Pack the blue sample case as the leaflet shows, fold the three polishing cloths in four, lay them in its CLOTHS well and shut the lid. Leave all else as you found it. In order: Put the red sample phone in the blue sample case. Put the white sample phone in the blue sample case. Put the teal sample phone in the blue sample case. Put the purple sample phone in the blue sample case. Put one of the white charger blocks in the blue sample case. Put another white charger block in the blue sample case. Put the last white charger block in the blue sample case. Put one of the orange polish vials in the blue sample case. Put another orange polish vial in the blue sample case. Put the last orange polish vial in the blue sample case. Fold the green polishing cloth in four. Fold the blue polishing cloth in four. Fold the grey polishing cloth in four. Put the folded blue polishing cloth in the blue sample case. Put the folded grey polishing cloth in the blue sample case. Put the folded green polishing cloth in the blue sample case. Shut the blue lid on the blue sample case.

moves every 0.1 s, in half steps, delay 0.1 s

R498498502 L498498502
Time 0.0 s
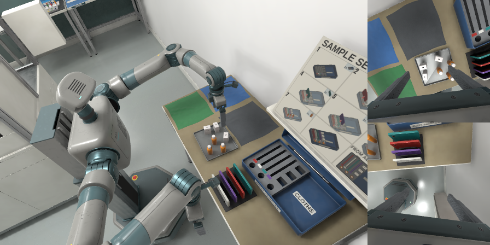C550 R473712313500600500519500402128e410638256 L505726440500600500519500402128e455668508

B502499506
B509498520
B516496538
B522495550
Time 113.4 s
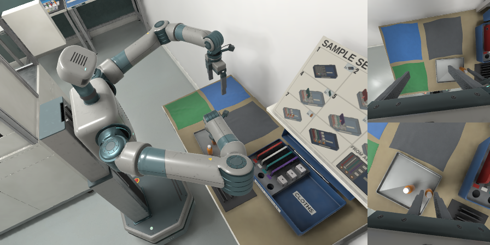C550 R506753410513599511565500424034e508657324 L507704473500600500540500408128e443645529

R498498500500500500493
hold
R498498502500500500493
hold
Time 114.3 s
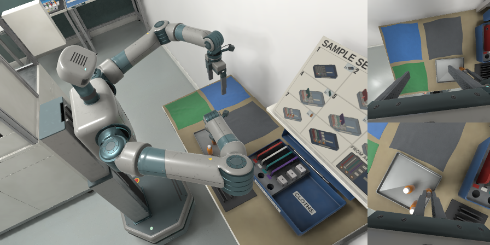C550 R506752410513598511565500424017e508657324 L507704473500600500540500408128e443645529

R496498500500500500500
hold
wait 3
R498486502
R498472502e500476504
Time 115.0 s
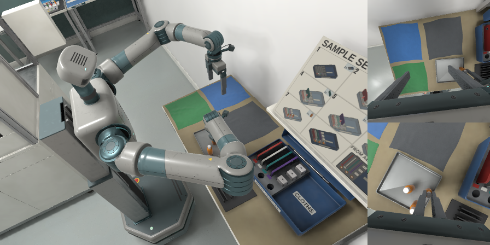C550 R505752410513598511565500424017e508657323 L507704473500600500540500408128e443645529

R498448502e496466498
R498430500e494456496
R502416494
R511414485
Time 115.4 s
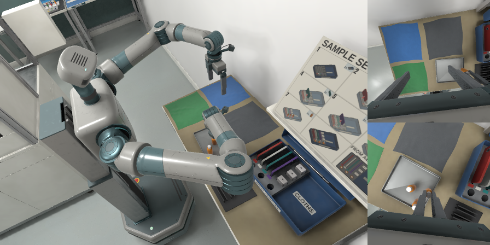C550 R506744410513598512565500424017e508652323 L507704473500600500540500408128e443645529

R530436461
R549464438
R562486419
R569496411e462508422
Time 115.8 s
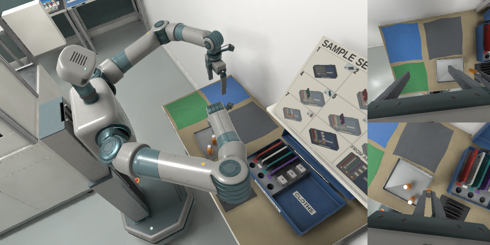C550 R512734403513598512565500424017e504647315 L507704473500600500540500408128e443645529

R571498409
R571500409
R571498409
R571500409
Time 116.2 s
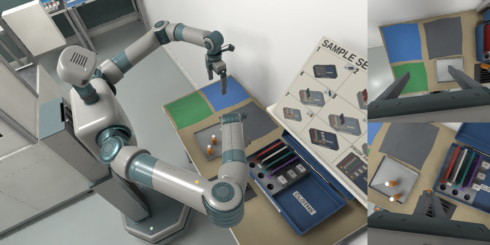C550 R524734388513598512566501424017e497648300 L507704473500600500540500408128e443645529

R571500409e466510450
R571500409
R571498411
R571498411
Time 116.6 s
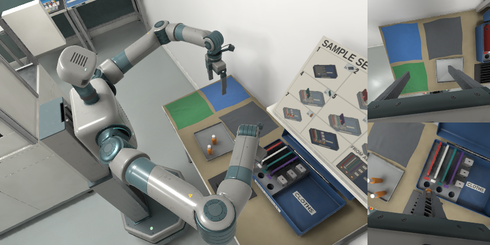C550 R537734372513598512566501424017e491651291 L507703473500600500540500408128e443645529

R571498411
R568502413
R554514429e493510490
R537526450e498506498
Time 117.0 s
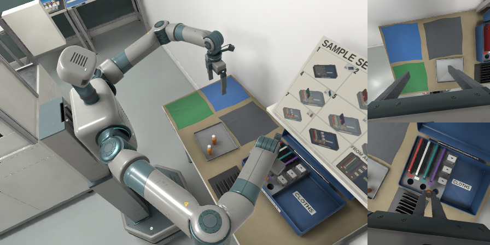C550 R550735356512599512565501424017e486654285 L507704473500600500540500408128e443645529

R519534473
R509534488
R500520498
hold
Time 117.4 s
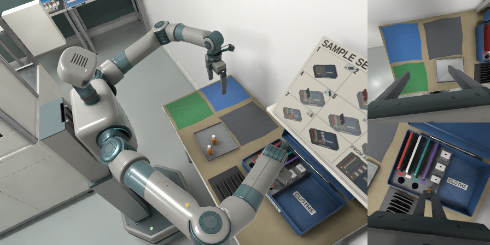C550 R553741352513599512565500424017e486655285 L508704473500600500540500408128e443646529

hold
hold
R498498502
hold
hold
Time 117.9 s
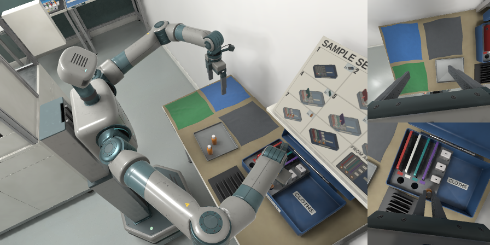C550 R553742352513598512565500424017e486655285 L507703473500600500540500408128e443646529

hold
R496498500
R496500500
R496502498
R496504498
R498506498
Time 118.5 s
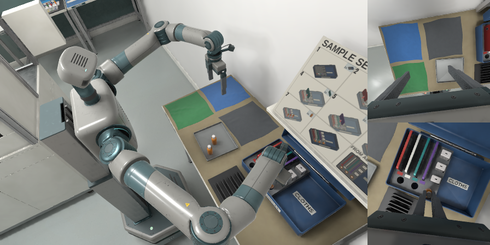C550 R553742352513598512565500424017e486655285 L507704473500600500540500408128e443646529

R498508500
R498510502
R496510502
R496510502
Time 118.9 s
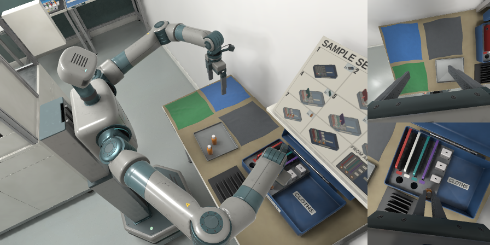C550 R553744352513598512565500424017e486656285 L507704473500600500540500408128e443646529

R496510502
R498510500
R498510500
R498510500
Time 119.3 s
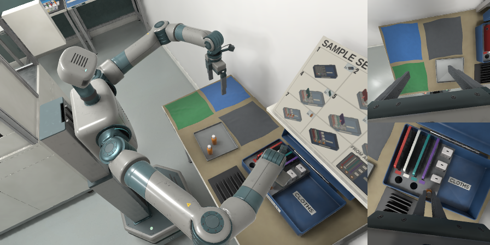C550 R553746352513598512565500424017e487657285 L507704473500600500540500408128e443646529

R498510502
R498510502
R496510502
R496510502
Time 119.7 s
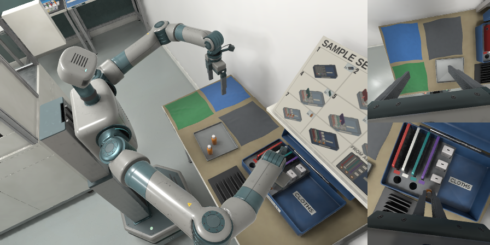C550 R553749352513598512565500424017e487658285 L507704473500600500540500408128e443646529

R496510502
R498510500
R498510500
R498508500
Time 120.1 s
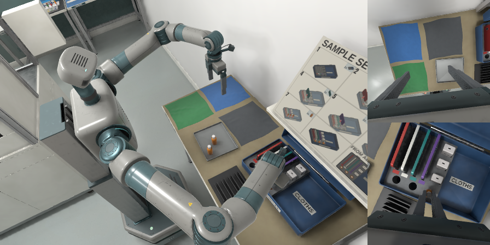C550 R553751352513598512565500424017e487658286 L507704473500600500540500408128e443646529

R498496502
hold
hold
hold
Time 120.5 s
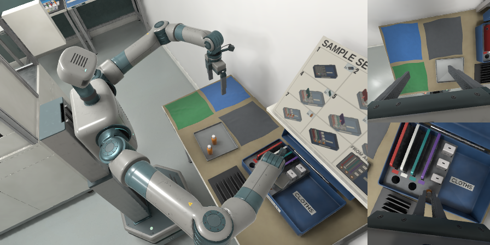C550 R553751352513598511565500424017e487659286 L507704473500600500540500408128e443646529

hold
hold
R496498500500500500515
hold
hold
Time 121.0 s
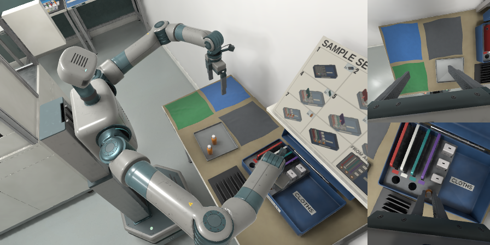C550 R553751352513598512565500424032e487659286 L507704473500600500540500408128e443646529

hold
R498484500
R498468502
R496444504
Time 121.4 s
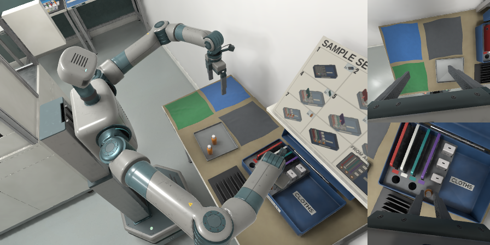C550 R553751352513598512565500424032e487659286 L508704473500600500540500408128e443646529

R490432509
R470442533
R451460562
R434480585e519484523
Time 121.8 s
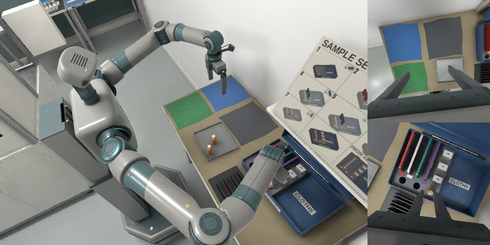C550 R551741355513598512565500424032e486656284 L507703473500600500540500408128e443646529

R425490594e528486535
R421496600e534484544
R419498600
R419498600
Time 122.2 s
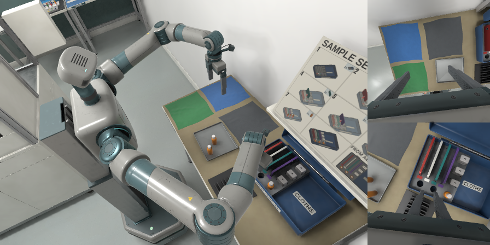C550 R538739371513598511565500424032e490654289 L507704473500600500540500408128e443646529

R417498600
R419498600e544488570
R419498602e546488576
R419498602e546484582
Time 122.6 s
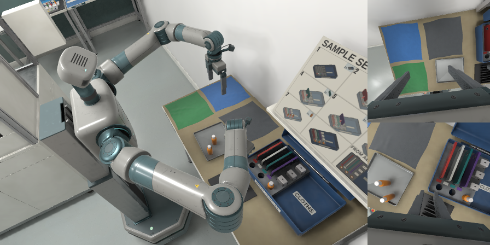C550 R525740388513598511565500424032e496652298 L507704473500600500540500408128e443645529

R419496602
R419496600
R419498600
R419500600
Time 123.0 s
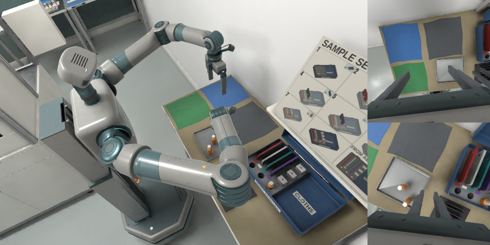C550 R511739405513598511565500424032e504649314 L507704473500600500540500408128e443646529

R419500598e536498616
R428502586e529498608
R440508573e521502591
R462518546e513514561
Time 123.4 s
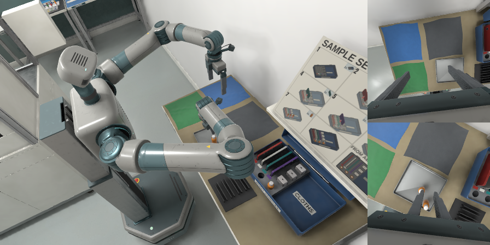C550 R499740421513599511565500424032e510649333 L507703473500600500540500408128e443645528

R479526523e506520536
R492520508
hold
R498502500
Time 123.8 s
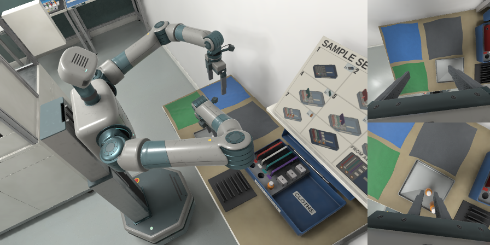C550 R495744425513599511565500424032e512651341 L507704473500600500540500408128e443646528

hold
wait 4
R498498498
hold
hold
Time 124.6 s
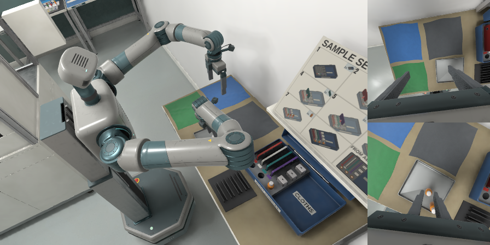C550 R495744425513599512565500424032e512651341 L507704473500600500540500408128e443646528

hold
R498504500
R498510500
R498520500
R498526500
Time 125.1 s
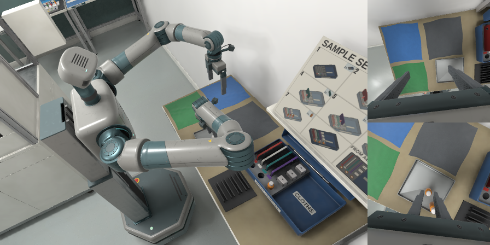C550 R495745425513598512565500424032e512652341 L507704473500600500540500408128e443646528

R498530500
R498530500
R498526500
R498520500
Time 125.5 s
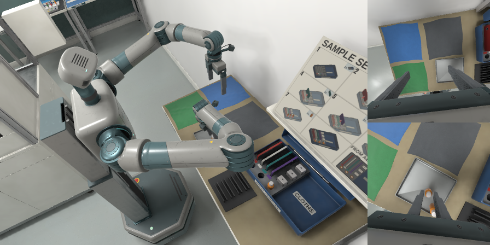C550 R495750425513599511565500424032e512655341 L507704473500600500540500408128e443646528

hold
hold
hold
hold
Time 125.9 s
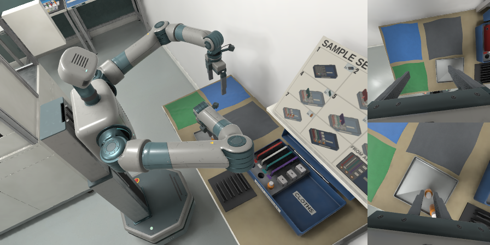C550 R495752425513599511565500424032e512657342 L507704473500600500540500408128e443646528

R498500500500500500493
hold
R498498500500500500493
hold
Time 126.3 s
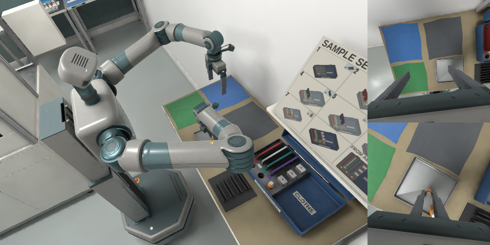C550 R495753425513599512565500424020e512657342 L507704473500600500540500408128e443646528

R496498502500500500493
hold
hold
R498500500
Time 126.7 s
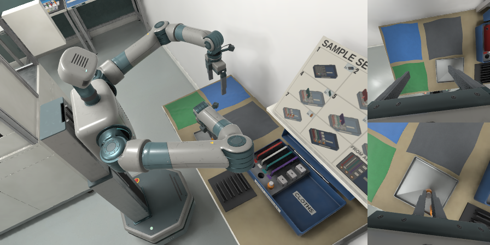C550 R495752425513599511565500424017e512657342 L507704473500600500540500408128e443646528

R498500500500500500493
R498500500500500500504
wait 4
R498486500
R498472500
R498448500
R498428498e494450492
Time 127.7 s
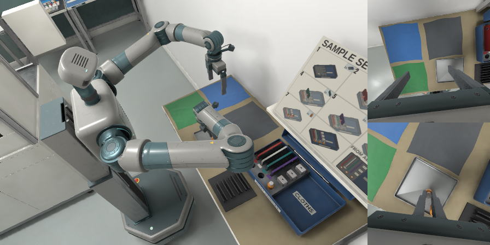C550 R495751425513599511565500424017e512656341 L508704473500600500540500408128e443646528

R504414492e491440484
R513414483
R532438460
R551466437
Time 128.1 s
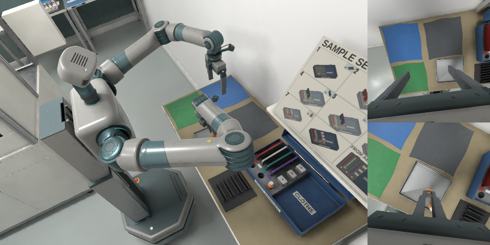C550 R496738424513598512565500424017e511647338 L507703473500600500540500408128e443645529

R566488419
R573496412e469506398
R577498410e467508404
R575498410e465510410
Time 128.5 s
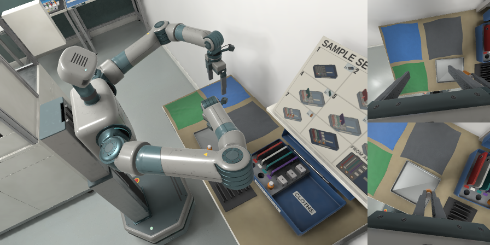C550 R506734412512599512565501424017e507646322 L507704473500600500540500408128e443646529

R575498410e464514416
R575500410e464516422
R575500410e464514428
R575500410e465516436
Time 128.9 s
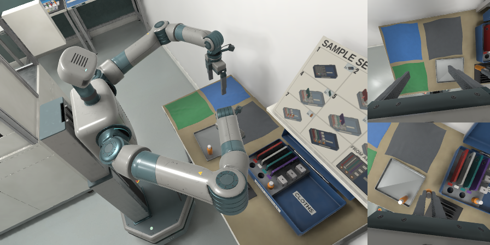C550 R520734396512599512566501425017e500648306 L507703473500600500540500408128e443645529

R575498410e467512444
R575498410e470514452
R575498410e472510459
R572502414
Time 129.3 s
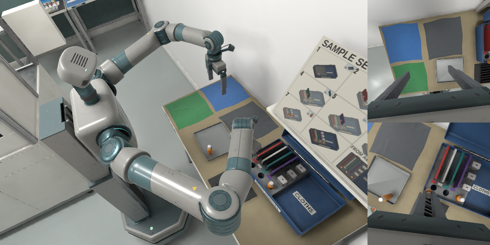C550 R533734380512599512566501425017e494651295 L507704473500600500540500408128e443645529

R558514429
R541526450
R521534473
R509534488
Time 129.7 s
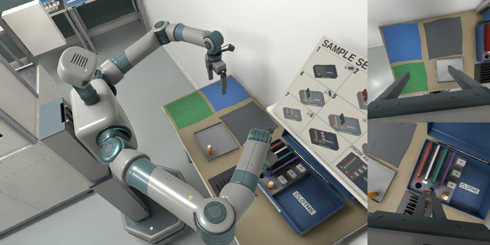C550 R544737368512599512565501424017e490653290 L507704473500600500540500408128e443646529

R500524498
hold
hold
hold
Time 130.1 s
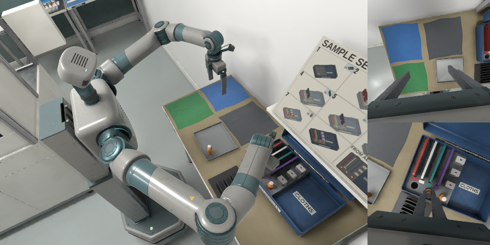C550 R546742366513599511565500424017e490655290 L508704473500600500540500408128e443646529

hold
hold
hold
R498496502
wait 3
R498498502
R498500502
R498504502
R498506502
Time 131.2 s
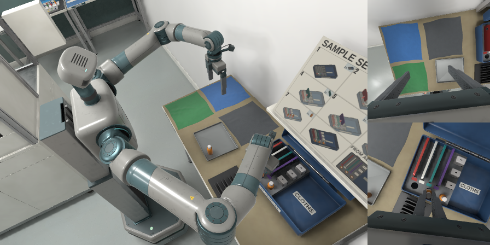C550 R546742366513599512565500424017e491655290 L507704473500600500540500408128e443646529

R498510500
R498510500
R498512500
R498512502
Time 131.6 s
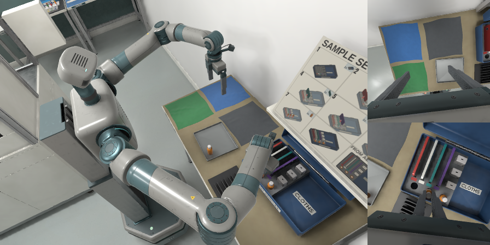C550 R546744366513599512565501424017e491656290 L507704473500600500540500408128e443646529

R498512502
R498512502
R498510500
R496510500
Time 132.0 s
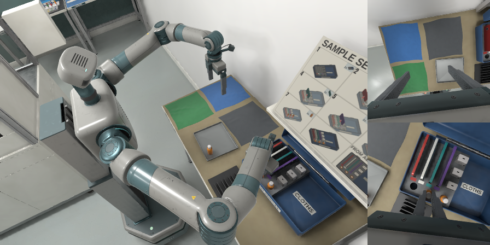C550 R546746366513599511565500424017e491657291 L507704473500600500540500408128e443646529

R496510502
R496512502
R498512502
R498512500e507500510
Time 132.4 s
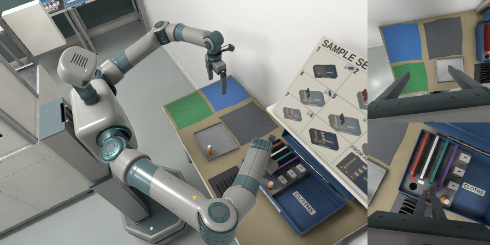C550 R546749366513599512565500424017e491658291 L507704473500600500540500408128e443646529

R498512500
R498510500
R498508500
R498506500
